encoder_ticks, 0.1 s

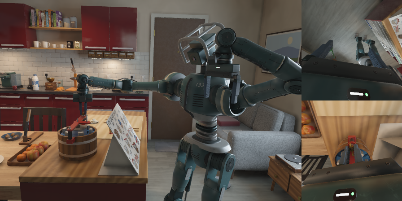R joints 83 50 -66 53 -106 102 112, 557 -479 208, 0 -1 -100, -93 38 -1, 15. L joints 155 67 -117 108 -56 115 -137, 323 339 424, 0 0 -100, 0 -100 0, 110. Torso joints 480. Base. Camera 987 837 564, -57 -80 -20, -82 58 3
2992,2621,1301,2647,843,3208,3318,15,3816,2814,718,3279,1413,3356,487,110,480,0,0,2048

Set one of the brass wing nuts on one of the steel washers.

2990,2622,1303,2647,842,3209,3346,0,3816,2813,718,3279,1413,3356,488,110,480,0,0,2048
